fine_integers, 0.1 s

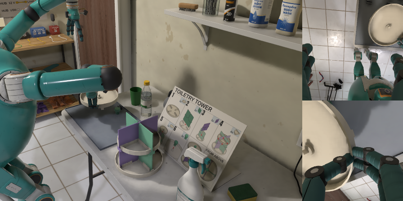R 427 -81 864, 22 25 -94, -59 -73 -33, 0, tips 0 -6 143, 12 6 144, -12 7 145. L 473 187 1164, 0 0 -100, 0 -100 0, 126, tips 0 75 145, 12 -74 147, -12 -74 147. Base. Camera -109 -1228 1571, 55 69 -48, 79 -61 2
42692,-8138,86367,-26577,9414,-1726,0,0,-596,14268,1151,550,14439,-1152,652,14481,47276,18667,116359,-31391,-16,43,12610,0,7514,14545,1151,-7404,14655,-1152,-7405,14655,0,0,0

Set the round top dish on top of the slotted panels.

43227,-10954,88967,-25094,13206,-2369,0,0,1968,12572,1152,-1398,13421,-1151,-1489,13273,47268,18651,116359,-31386,-16,42,12610,0,7515,14544,1151,-7404,14655,-1151,-7405,14655,2,0,0
